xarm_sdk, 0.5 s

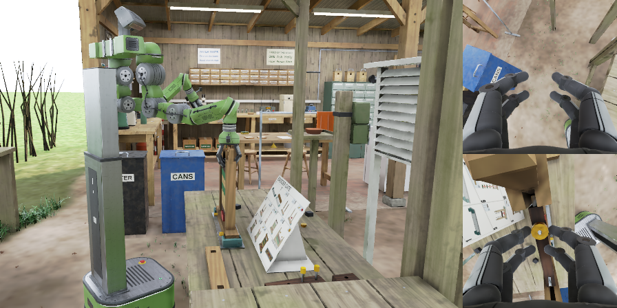R 220 -680 1027, 0 0 -100, -78 63 0, 27, tips 18 -21 147, 18 22 147, -18 15 145, -18 -16 146. L 671 265 1208, 56 12 -82, -14 -96 -23, 37, tips 18 27 147, 18 -26 146, -18 -26 146, -18 26 146. Base. Camera -765 -1966 1364, 60 78 -18, 79 -61 1
right.set_servo_cartesian([219.6, -680.0, 1026.8, 179.8, -0.2, -128.9])
right.set_gripper_position(180)
right.move_thumb(18.0, -21.0, 147.2)
right.move_index(18.4, 21.8, 147.2)
right.move_middle(-18.4, 14.8, 145.2)
right.move_ring(-18.4, -15.7, 145.9)
left.set_servo_cartesian([670.6, 264.9, 1208.4, -164.0, -31.6, -16.8])
left.set_gripper_position(249)
left.move_thumb(18.4, 26.6, 147.0)
left.move_index(18.4, -26.3, 146.3)
left.move_middle(-18.4, -26.2, 146.3)
left.move_ring(-18.4, 26.2, 146.5)
base.move(0.0, 0.0, 0.0)

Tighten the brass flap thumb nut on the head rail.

right.set_servo_cartesian([205.0, -675.9, 1026.9, 179.7, -0.1, -79.3])
right.set_gripper_position(234)
right.move_thumb(18.0, -25.2, 147.2)
right.move_index(18.4, 25.6, 147.2)
right.move_middle(-18.4, 24.1, 146.0)
right.move_ring(-18.4, -23.5, 146.0)
left.set_servo_cartesian([670.4, 264.9, 1208.5, -164.1, -31.6, -16.8])
left.set_gripper_position(247)
left.move_thumb(18.4, 26.0, 146.7)
left.move_index(18.4, -25.6, 146.5)
left.move_middle(-18.4, -25.7, 145.8)
left.move_ring(-18.4, 26.4, 146.3)
base.move(0.0, -0.3, 0.0)
